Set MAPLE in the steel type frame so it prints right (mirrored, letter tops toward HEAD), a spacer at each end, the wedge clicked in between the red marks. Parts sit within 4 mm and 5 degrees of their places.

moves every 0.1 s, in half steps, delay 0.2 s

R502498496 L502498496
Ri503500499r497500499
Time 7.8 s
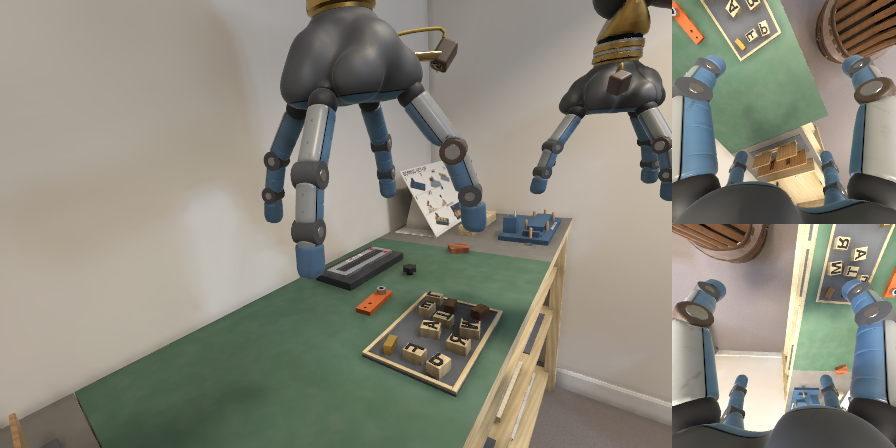C514 R605523385496600503484497599195t500390679i609500679m500609679r391500679e699460332 L500516331502600509591502458195t500610679i610500679m500390679r390500679e469436225

Ri513500494r487500494
Ri523500489r477500489
Ri526500486r474500486
Ri521500486r479500486
Ri514500489r486500489
Ri509500493r491500493
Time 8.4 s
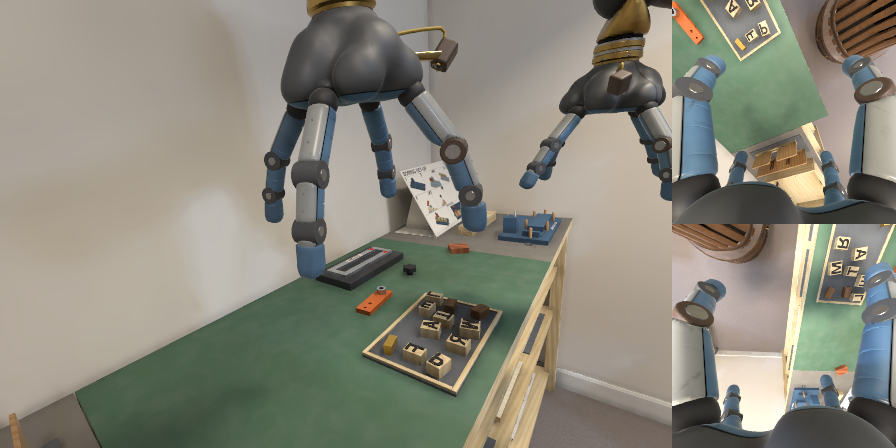C514 R605523385496600503484497599195t500390679i635500667m500609679r365500667e699460332 L500515331502600509591502458195t500610679i610500679m500390679r390500679e469436225

hold
Rt500501500
R489496486500496500500t500506500m500494500 L486498492
R467494470502488501500t500511500m500489500 L463494486
R441490450504476502500t500511500m500489500 L433486477
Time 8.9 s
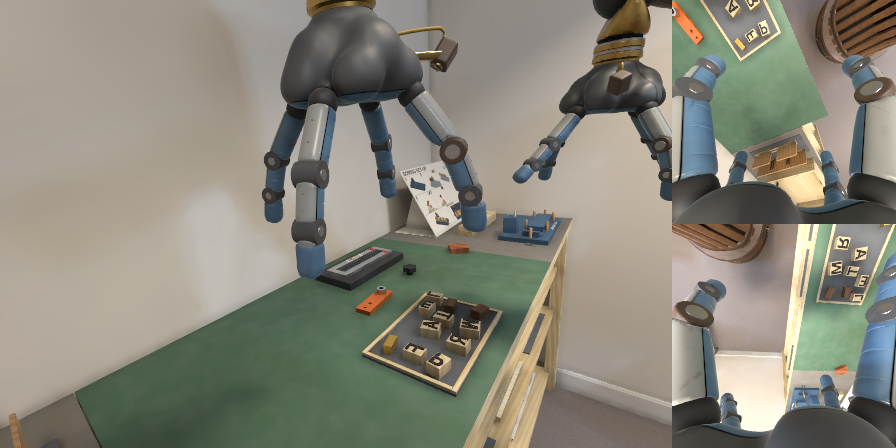C514 R605523384496600503484497599195t500391679i645500659m500609679r355500659e699460332 L500515331502600509591502458195t500610679i610500679m500390679r390500679e469436225

R419484430505462504500t500509500m500489500e471506535 L407478468e476474459
R407478418506452507500t500506500m500489500e468504547 L391472461e472466455
R403474416507446510500t500505500m500489500e460504550 L386468461e474466456
R403472416509442510500t500505500m500489500e453506552 L388466462e477468462
R405470417510440511500t500507500m500489500e444508552 L390462463e480466467
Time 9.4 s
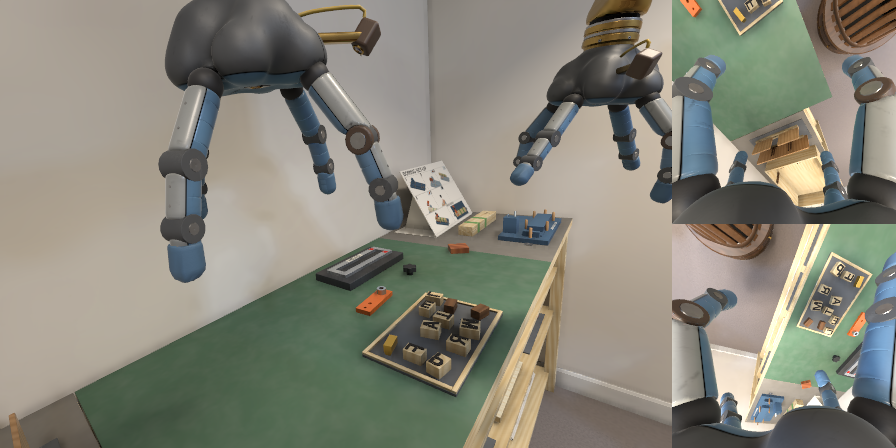C514 R582519366490599505448491585162t500407679i644500659m500589679r356500659e691462342 L473510323502600509591502458195t500610679i610500679m500390679r390500679e462429213

R406472415512440512500t500508500m500489500e432514551 L388462462e481466470
R406474415513444510500t500508500m500489500e418518547 L388464462e483466475
R410476421512450507500t500508500m500489500e409522539 L393470464e486470483
R416480428510460507500t500508500m500489500e406526524 L404476469e490474489
R434488441507472503500t500508500m500488500e419526510 L424484473e492482494
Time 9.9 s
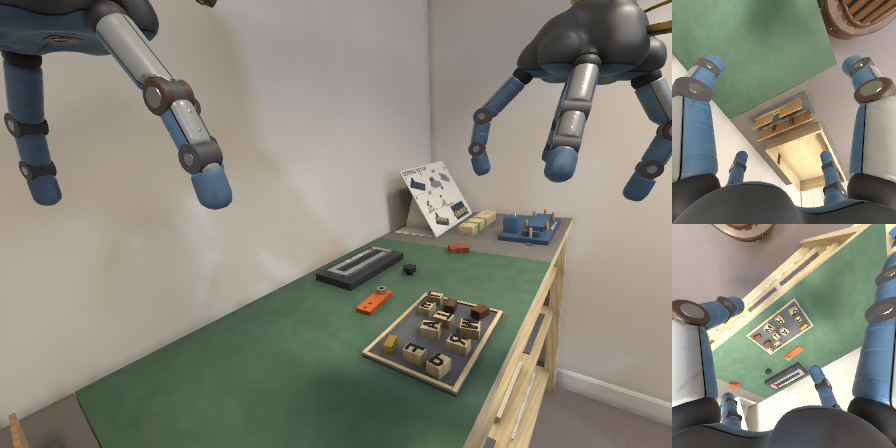C514 R558512346479597507415478548137t500418679i644500659m500574679r356500659e676464353 L445501315502600509590502457195t500610679i610500679m500390679r390500679e458422205

R455492458505482502500t500508500m500488500 L448488479e496488500
R477494477504490502500t500508500m500488500 L474494489e498494504
Rt500510500m500487500
R503498499499500502500t500512500m500487500
R504500500t500512500m500487500
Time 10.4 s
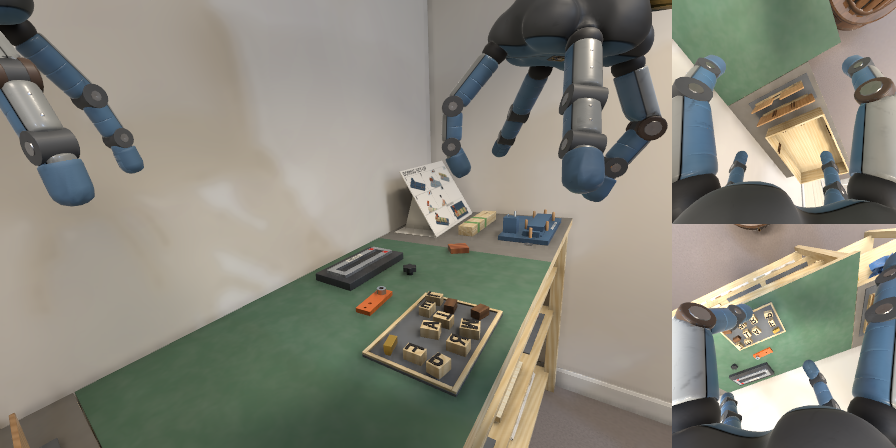C514 R544509334476597509408475529103t500432679i644500659m500555679r356500659e657470356 L429498309502600509591502458195t500610679i610500679m500390679r390500679e456417203

Rt500513500m500487500
Rt500513499m500487499
Rt500513499m500494499
Rt500513500m500494500
Rt500512500m500496500
